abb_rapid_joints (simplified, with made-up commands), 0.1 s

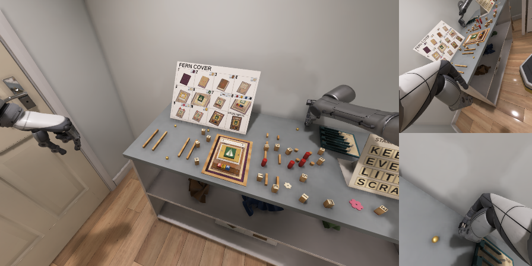R joints 65 64 -78 61 68 -43 46, 796 -577 24, 0 0 -100, 93 -38 0, 3, tips 16 36 134, 17 63 135, 7 48 74, -11 44 65. L joints 88 106 -92 120 127 -47 -43, 500 420 153, 0 0 -100, -50 87 0, 11, tips 15 -31 134, 17 -69 136, 7 -47 80, -11 -44 71. Torso joints 651. Base. Head -1 41. Camera 139 -1 537, 75 -1 -66, -1 -100 0
T_ROB_R: MoveAbsJ [65.0,63.8,-77.9,60.9,68.3,-43.4,46.4], v10, fine, tool0;
T_ROB_R: g_MoveTo 3.3;
T_ROB_R: Set_thumb [16.2,36.1,133.6];
T_ROB_R: Set_index [17.3,63.5,135.1];
T_ROB_R: Set_middle [7.2,47.7,73.9];
T_ROB_R: Set_ring [-10.6,43.8,64.9];
T_ROB_L: MoveAbsJ [88.1,105.6,-92.3,119.8,127.3,-47.2,-42.6], v10, fine, tool0;
T_ROB_L: g_MoveTo 10.7;
T_ROB_L: Set_thumb [15.4,-31.3,133.9];
T_ROB_L: Set_index [16.9,-69.5,135.9];
T_ROB_L: Set_middle [7.0,-46.8,79.8];
T_ROB_L: Set_ring [-10.6,-43.5,70.9];
Set_torso [651.0];
Set_base [0.0,0.0,0.0];
Set_head [-0.7,41.3];

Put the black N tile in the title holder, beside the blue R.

T_ROB_R: MoveAbsJ [65.6,64.4,-77.6,61.6,68.6,-44.3,46.1], v60, fine, tool0;
T_ROB_R: g_MoveTo 0.0;
T_ROB_R: Set_thumb [17.2,47.1,130.7];
T_ROB_R: Set_index [18.8,53.3,131.7];
T_ROB_R: Set_middle [7.1,47.7,71.3];
T_ROB_R: Set_ring [-10.6,44.9,62.3];
T_ROB_L: g_MoveTo 10.9;
T_ROB_L: Set_thumb [14.9,-31.2,133.9];
T_ROB_L: Set_index [16.8,-69.3,135.8];
T_ROB_L: Set_middle [6.2,-46.8,79.7];
T_ROB_L: Set_ring [-10.6,-43.4,70.7];
